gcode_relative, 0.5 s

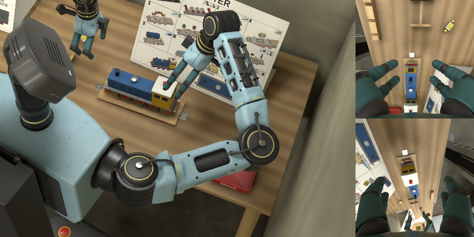R 456 -135 212, -16 29 -94, -99 -3 16, 112, tips 19 -66 131, 19 66 131, -19 66 131, -19 -66 131. L 429 152 171, 0 0 -100, 98 18 0, 61, tips 19 39 122, 19 -38 122, -19 -38 122, -19 39 122. Base. Camera -388 -540 1459, 48 24 -84, 52 -85 6

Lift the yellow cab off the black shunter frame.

T1 G91 G1 X10.7 Y44.7 Z-12.7 A-12.4 B-6.9 C7.9 S111.7
T2 G91 G1 X-0.1 Y0.4 Z0.0 A0.0 B0.0 C0.0 S61.4
